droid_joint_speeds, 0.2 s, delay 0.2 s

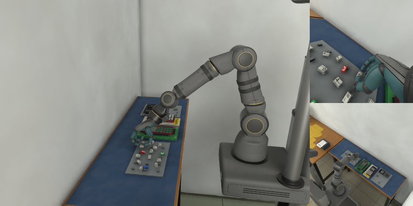R joints 5 9 15 119 29 15 -15, 494 131 14, -2 27 -96, 100 8 0, 10, tips 15 23 91, 15 55 92, 6 36 62. Torso joints 400. Base. Camera 277 1026 538, 17 -92 -35, -98 -18 0

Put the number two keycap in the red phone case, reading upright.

[0.00, 0.00, 0.00, 0.00, 0.00, 0.00, 0.00, 0.99, 0.000, 0.000, 0.000, 0.005, -0.014, 0.000, 0.000, 0.000, 0.000, 0.000, 0.000, 0.000, 0.00]
